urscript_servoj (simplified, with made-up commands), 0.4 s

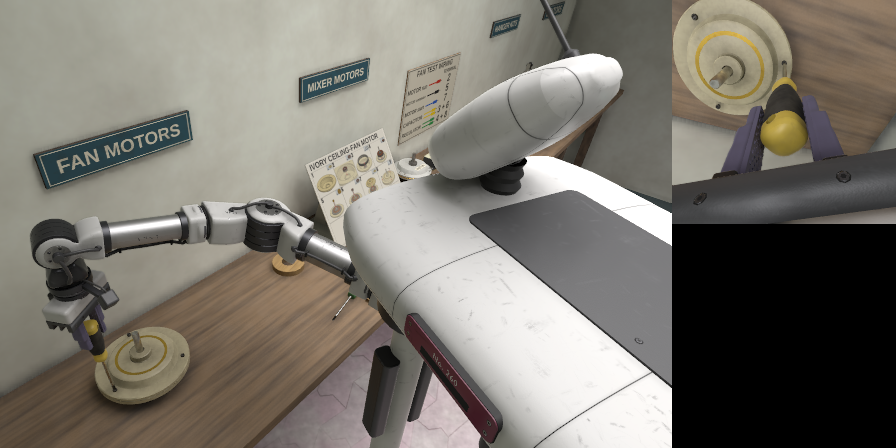R joints -32 100 -85 63 -84 99 -138, 516 575 229, 1 -1 -100, -81 58 -2, 33. Torso joints 648. Base. Camera -200 433 919, 73 -38 -57, -43 -90 5
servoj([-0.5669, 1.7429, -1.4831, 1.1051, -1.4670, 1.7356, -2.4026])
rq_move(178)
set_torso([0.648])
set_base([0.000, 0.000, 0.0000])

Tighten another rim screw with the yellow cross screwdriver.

servoj([-0.5588, 1.7354, -1.4864, 1.1176, -1.4709, 1.7245, -2.3850])
rq_move(200)
